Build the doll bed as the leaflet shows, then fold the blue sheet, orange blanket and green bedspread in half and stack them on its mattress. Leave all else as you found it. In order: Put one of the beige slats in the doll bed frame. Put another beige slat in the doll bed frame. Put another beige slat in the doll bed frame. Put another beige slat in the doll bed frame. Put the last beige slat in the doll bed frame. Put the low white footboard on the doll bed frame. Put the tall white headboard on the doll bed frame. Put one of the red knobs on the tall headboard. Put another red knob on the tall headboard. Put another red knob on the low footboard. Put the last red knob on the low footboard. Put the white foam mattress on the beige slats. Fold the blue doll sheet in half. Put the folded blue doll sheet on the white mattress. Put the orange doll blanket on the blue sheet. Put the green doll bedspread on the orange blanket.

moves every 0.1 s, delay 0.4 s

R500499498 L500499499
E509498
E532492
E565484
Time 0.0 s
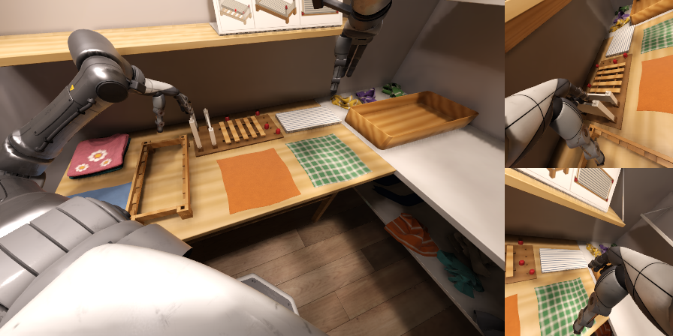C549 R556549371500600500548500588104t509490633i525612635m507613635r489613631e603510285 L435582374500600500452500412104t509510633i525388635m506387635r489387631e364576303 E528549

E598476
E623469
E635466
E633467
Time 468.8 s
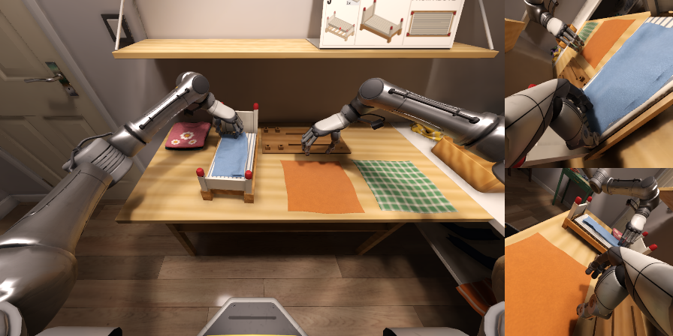C545 R561604373499600501400499504062t512512634i525590635m506590635r488591631e631553300 L473604404498597524400496508049t513482634i525417636m506416635r489416632e404574326 E500545

L499501499
hold
L500501499
L502500498i501498500
L504500498
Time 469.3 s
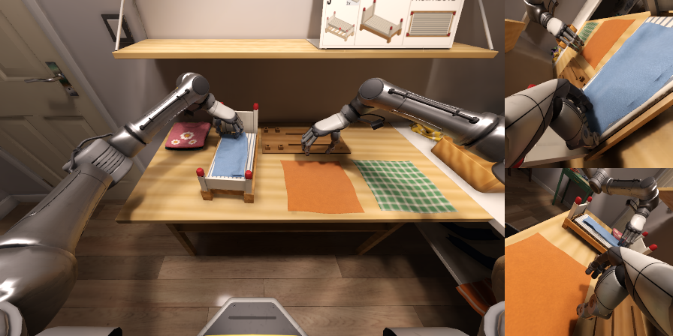C545 R561604373499600501400499504062t512512634i525590635m506590635r488591631e631553300 L473604404498597524400496508049t513482634i525417635m506416635r489416632e404575326 E500545

L505500498
L504500498
L504500497i500497500
L505500497
L505500498i500497500
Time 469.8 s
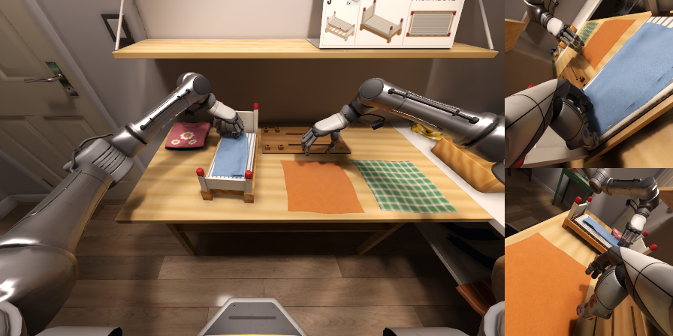C545 R561604373499600501400499504062t512512634i525590635m506590635r488591631e631553300 L475604404498597524400496508049t513482634i525418635m506416635r489416632e405575326 E500545

L505500499
L504500498i500497501
L503500498
Li500497501
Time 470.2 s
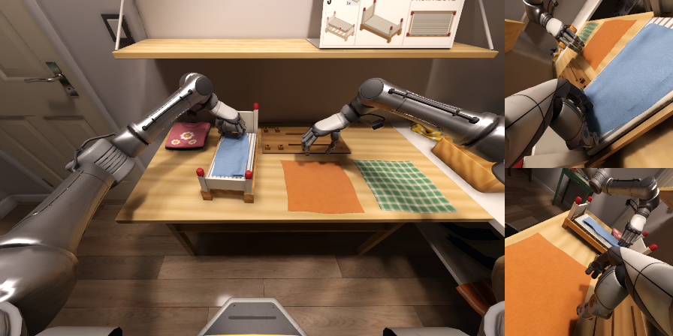C545 R561604373499600501400499504062t512512634i525590635m506590635r488591631e631553300 L477604403498597524400496508049t513482634i525417635m506416635r489416632e406575327 E500545

hold
Li501496500
hold
L499500499
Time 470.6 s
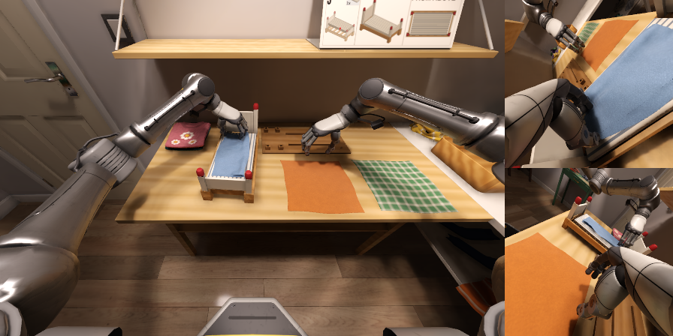C545 R561604373499600501400499504062t512512634i525590635m506590635r488591631e631553300 L479604403498597524400496508049t513482634i524417635m506416635r489416632e407575327 E500545

L499497499501500500500i501496501
L500494499
L500490498i500499500
L500487495500500499500t500501500i500502499
L501486491i499503499
L504487485t500502500i500501500m500498500r500498500
L507487477498500499500
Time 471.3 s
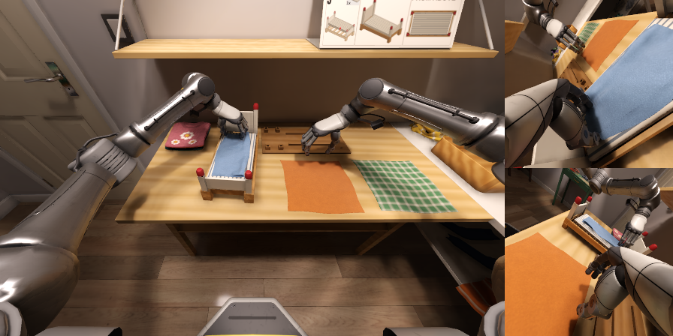C545 R561604373499600501400499504062t512512634i525590635m506590635r488591631e631553300 L479603403498597524400496508051t513482634i526413636m506416635r489416632e406574327 E500545

L509488472497499499500t500503500i500498500m500497500r500497500
L510488469497499499500
L512489467497500500500t499503500i500497500m500497500r500497500
L513490468496500500500
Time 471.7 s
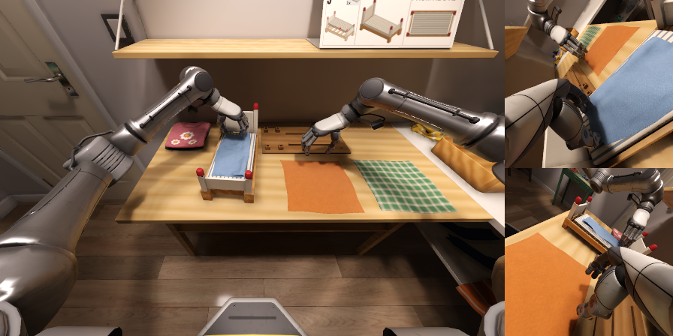C545 R561604373499600501400499504062t512512634i525590635m506590635r488591631e631553300 L480597398499597524400497508052t513483634i525415635m506415635r489415632e404574326 E500545

L516491470496500499500t500503500i500497500m500497500r500497500
L519493473496500499500
L522495474495500499500t500502500i500497500m500498500r500498500
L525496475495500500500t500502500
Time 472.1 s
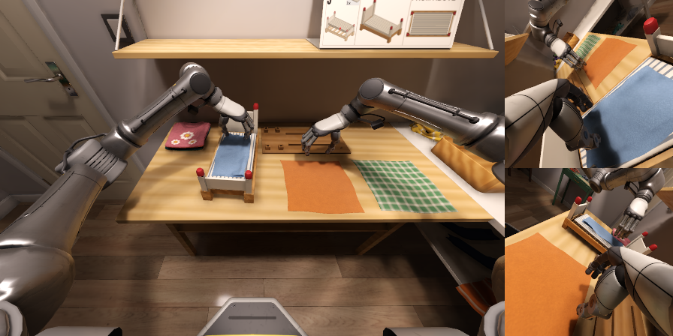C545 R561604373499600501400499504062t512512634i525590635m506590635r488591631e631553300 L485593384499598520400498508057t513486634i525413635m506412635r489412632e401574325 E500545

L526497476495499500500t500502500i500498500m500498500r500498500
L526496476496499499500
L525496476496500499500t500502500i500498500m500498500r500497500
L525496477496500500500m500498500r500498500
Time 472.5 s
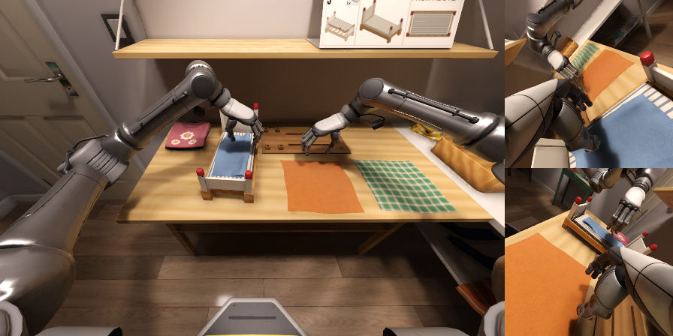C545 R561604373499600501400499504062t512512634i525590635m506590635r488591631e631553300 L494590372500599514400499507062t512488634i525410635m506410635r489409632e404574326 E500545

L525497477496499500500t500503500i500498500m500498500r500498500
L523497478496499499500
L519497481496500499500i500498500m500498500r500499500
L513498486497500499500m500499500
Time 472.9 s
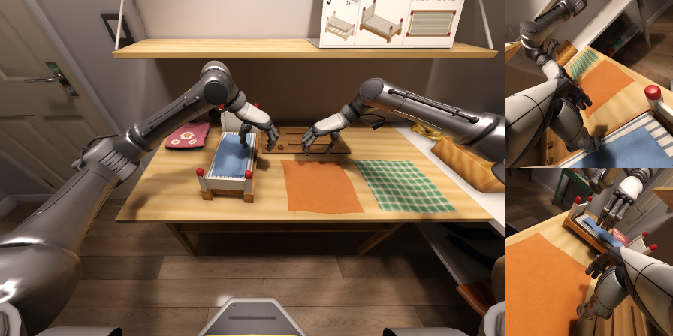C545 R561604373499600501400499504062t512512634i525590635m506590635r488591631e631553300 L506589362500600507400499506066t512490634i525408635m506408635r489407632e411575329 E500545

L508498491
hold
hold
hold
